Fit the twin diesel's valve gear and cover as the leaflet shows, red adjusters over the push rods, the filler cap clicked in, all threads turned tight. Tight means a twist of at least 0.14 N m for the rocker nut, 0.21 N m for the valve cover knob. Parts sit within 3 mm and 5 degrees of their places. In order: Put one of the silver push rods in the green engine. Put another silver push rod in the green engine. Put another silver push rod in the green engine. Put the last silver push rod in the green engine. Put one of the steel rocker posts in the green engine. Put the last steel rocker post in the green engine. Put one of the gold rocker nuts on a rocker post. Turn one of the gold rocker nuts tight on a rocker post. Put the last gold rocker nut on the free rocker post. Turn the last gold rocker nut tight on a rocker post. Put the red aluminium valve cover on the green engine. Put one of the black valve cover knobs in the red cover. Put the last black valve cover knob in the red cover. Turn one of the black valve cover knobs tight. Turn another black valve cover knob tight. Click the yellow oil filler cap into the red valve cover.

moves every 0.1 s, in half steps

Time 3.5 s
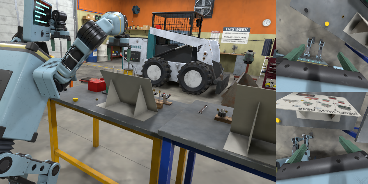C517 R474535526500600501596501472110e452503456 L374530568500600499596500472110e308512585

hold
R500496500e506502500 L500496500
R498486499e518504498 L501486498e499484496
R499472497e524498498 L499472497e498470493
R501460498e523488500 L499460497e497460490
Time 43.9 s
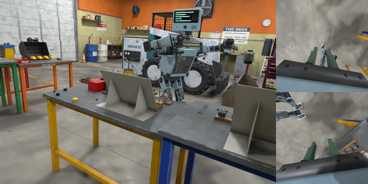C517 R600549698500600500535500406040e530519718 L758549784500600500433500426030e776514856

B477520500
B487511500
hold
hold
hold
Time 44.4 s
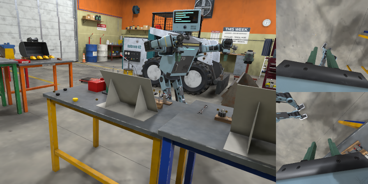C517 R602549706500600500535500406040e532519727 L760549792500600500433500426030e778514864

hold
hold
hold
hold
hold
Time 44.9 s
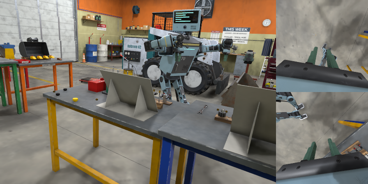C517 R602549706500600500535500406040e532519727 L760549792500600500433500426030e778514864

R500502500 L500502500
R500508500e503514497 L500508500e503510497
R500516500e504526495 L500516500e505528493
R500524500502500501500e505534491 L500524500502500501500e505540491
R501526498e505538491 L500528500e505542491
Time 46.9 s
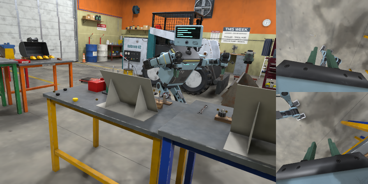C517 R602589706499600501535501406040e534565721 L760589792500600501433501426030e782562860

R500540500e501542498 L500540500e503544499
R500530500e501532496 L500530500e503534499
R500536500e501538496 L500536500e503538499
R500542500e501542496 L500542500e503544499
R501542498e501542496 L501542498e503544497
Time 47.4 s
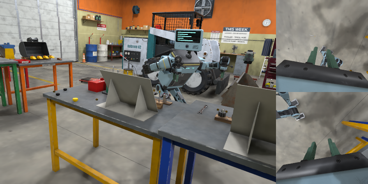C517 R602600706499600501535501406040e534576721 L760600792500600501433501426030e783573859

R501538498e501540496 L501540498e503542497
R500536500e501538496 L500536500e503540497
R500536500e499538496 L500536500e503540497
R500542500e499544496 L500542500e503546497
R500542500e502546494 L501542498e503548497
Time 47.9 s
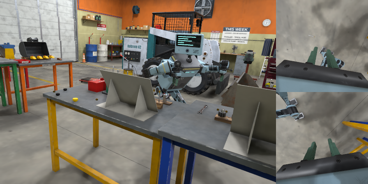C517 R602610705499600500535501406040e534587720 L760610792500600501433501426030e784584858

R500540500e501542496 L500540500e503542497
R500536500e501538496 L500536500e503538497
R500536500e499536496 L500534500e503538497
R500540500e500540494 L500538500e503542497
R500542500e503546492 L500542500e506548496
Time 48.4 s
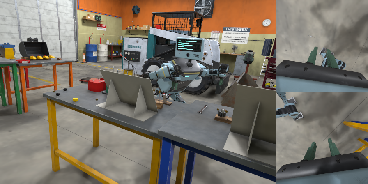C517 R602621705499600500535501406040e534598719 L760621792500600501433501426030e785596858

R500544500e502548494 L500546500e504552495
R501538498e502540494 L500538500e504546495
R500534500e499534496 L500534500e503538497
R500536500e499536496 L500536500e503540497
R500534500e499536496 L501534498e504540495
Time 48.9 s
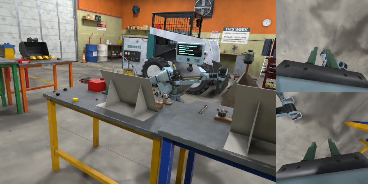C517 R602631705499600500535501406040e534609717 L760631792500600501433501426030e786608857

R500532500e499534496 L501532498e503536497
R500530500e499532496 L500530500e503534497
R500532500e499532496 L499532502e503536499
R500530500e499532496 L500530500e503536497
R500530500e499532497 L500530500e505534498
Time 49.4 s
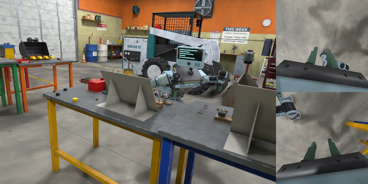C517 R602640705499600500535501406040e534618716 L760640792500600501433501426030e787617856

R500532500e499532497 L500532500e505536498
R499534502e499538496 L499534502e503540497
R499530502e502538494 L499530502e506542496
R500524500e503534491 L500522500e505536493
R500516500498500499500e502526494 L500516500498500499500e501526496
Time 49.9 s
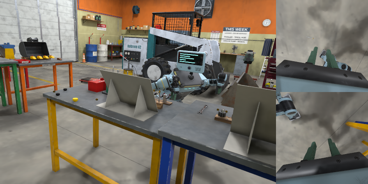C517 R602648706499600500535501406040e534627715 L760648792500600501433501426030e788627854

R500510500e500516500 L500512500e502516501
R499506502e497506501
Re500502500
L498500499
hold
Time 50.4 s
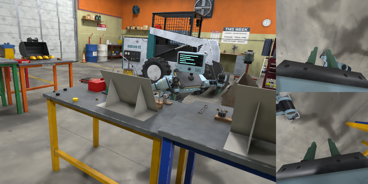C517 R602649706500600500535500406040e534629715 L760649792500600500433501426030e788630854

hold
hold
L500502500499498502500
L497506497501496504500
L493512491500492506500
L486520485499486510500
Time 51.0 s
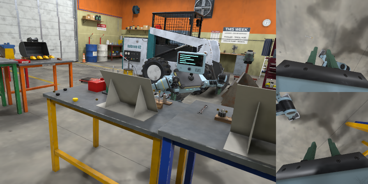C517 R602649706500600500535500406040e534629715 L759650791498600500435499424030e788630854

L481526481498480516500
L478530477501474522500
L473534474502468524500
L468540470503462527500
L465546468504456531500e496502505
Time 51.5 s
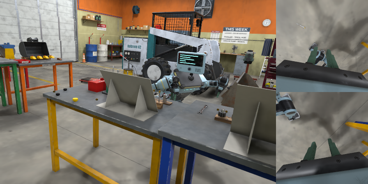C517 R602649706500600500535500406040e534629715 L752659784478598499459489410030e788633853

L463550466507450534500e497504509
L461550465511446536500e497510508
L460556463516440538500e499512504
L462560463520434539500
L467564463524430540500
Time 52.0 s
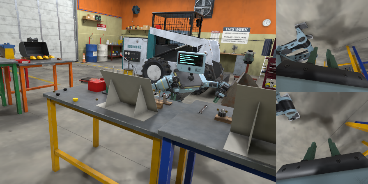C517 R602649706500600500535500406040e534629715 L742673775449586491514498401030e788636854

L468568465530426542500
L471574468533420544500
L478580473538418543500
L486586480542416543500
L490592486547414542500
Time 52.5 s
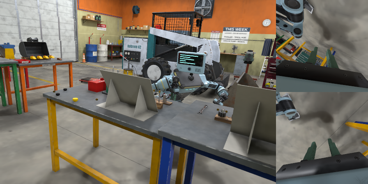C517 R602649706500600500535500406040e534629715 L735694766432567471568544441030e786641857

L497596497547414540500e492512510
L504602508550416539500e493510513
L509606522551416537500e493508513
L511608536549416534500
L515608548547418529500
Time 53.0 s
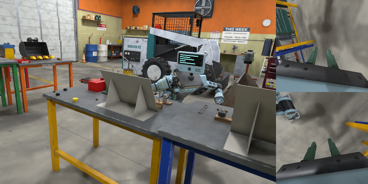C517 R602649706500600500535500406040e534629715 L736722769441562449558577527030e784645860

L517604561546422527500
L519600572544424526500
L519594583541426523500
L519584591536430517500
L519574596533436514500e493502514
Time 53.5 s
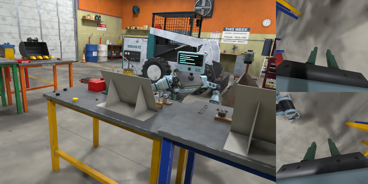C517 R602649706500600500535500406040e534629715 L741748789465573442501562578030e781648865

L518566600530440511500e494502511
L517554595527444507500e494500511
L514546594523450506500e494502511
L514538588520456505500
L511528578516462502500
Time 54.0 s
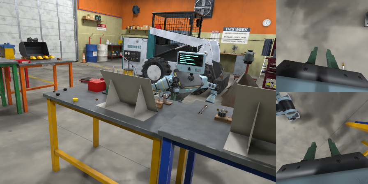C517 R602649706500600500535500406040e534629715 L745763815486585448456542580030e779648868

L510520569515470501500
L507516558510476501500
L506510542508482501500
L503506529506486500500
L501504515
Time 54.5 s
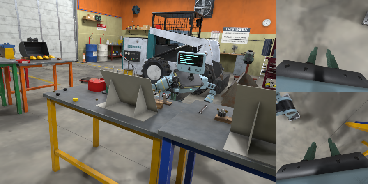C517 R602649706500600500535500406040e534629715 L747766828496589455439534572030e778648870

L500502506
hold
hold
L500504500503498499500
L504520506512496491500
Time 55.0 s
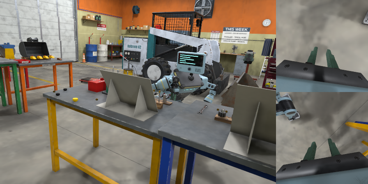C517 R602649706500600500535500406040e534629715 L747767829497590456438534571030e778648870

L506538513525494483500
L508550520533492480500e493550476
L507556522535490478500
L509556522538490477500
L508556526540490478500
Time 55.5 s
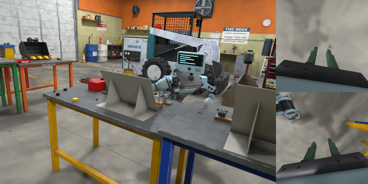C517 R602649706500600500535500406040e534629715 L749780834516597482438524575030e776661864

L508554524538490477500
L508554524538490475500
L509552522538490475500
L507552522538488477500e460574450
L507550522538488477500e455572446
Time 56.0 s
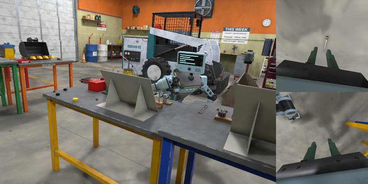C517 R602649706500600500535500406040e534629715 L751794841536591519434511575030e768680854

L507550522538490475500
L507548522538490475500
L505548521536490477500
L503534516528492482500
L500514506
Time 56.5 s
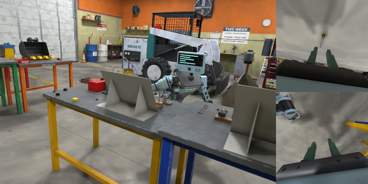C517 R602649706500600500535500406040e534629715 L753807846549572550429500570030e751698840

hold
hold
L500504500
L501516498500498500500
L502530494
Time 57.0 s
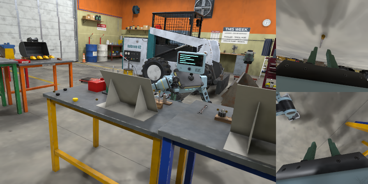C517 R602649706500600500535500406040e534629715 L753808846550570551428500570030e749699839

L503536492500496500500
L502536494
L499530496
L498522499
L500514500
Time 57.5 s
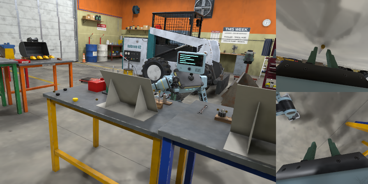C517 R602649706500600500535500406040e534629715 L753817845549570552427500568030e739704834

L500510500
hold
hold
hold
L503500499500500500470
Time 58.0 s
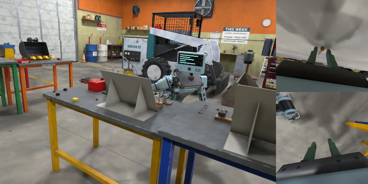C517 R602649706500600500535500406040e534629715 L753818845549570552427500568030e737705833

hold
L500500500
hold
hold
hold
L500496500
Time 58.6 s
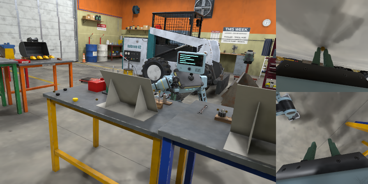C517 R602649706500600500535500406040e534629715 L753818845549570552427500568012e737705833

L500492500
L502486501
L500482500
L503470499
L503454499e553472519
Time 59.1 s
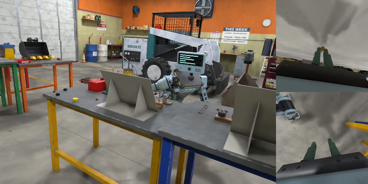C517 R602649706500600500535500406040e534629715 L753812845549571551427500568012e743702836

L504438499500498500500e566462523
L503426497497496501500
L501426492494490504500
L496434486490484509500
L495442479487480512500
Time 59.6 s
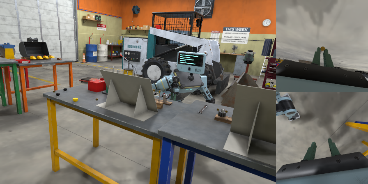C517 R602649706500600500535500406040e534629715 L753794842540576551421500562012e761690844

L500446470485478512500
L504448465483478511500
L510448461483478511500
L514446454483478511500
L516446448482478509500
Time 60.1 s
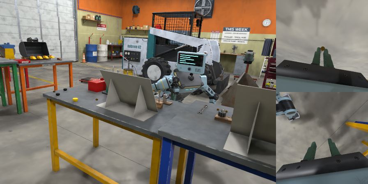C517 R602649706500600500535500406040e534629715 L755779831522587544410500545012e772676850

L517446445482478509500e532450505
L519444441482478509500
L520442437481478506500
L519442435481480506500
L520438431481480506500
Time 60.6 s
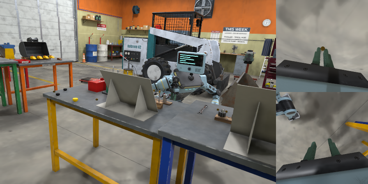C517 R602649706500600500535500406040e534629715 L760763815508595531403500526012e780664852

L518436430482478504500
L518434430480478503500
L517430428480480503500
L517428428480480502500
L518426426480478502500
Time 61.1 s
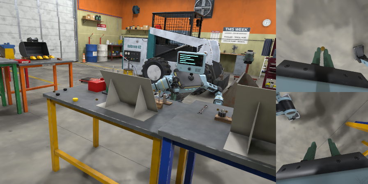C517 R602649706500600500535500406040e534629715 L765744795501599513400500506012e783654853

L516424425480478502500
L515422427479478499500
L515420427479480499500
L515416427479480499500e510478489
L515414429480478497500e510480484
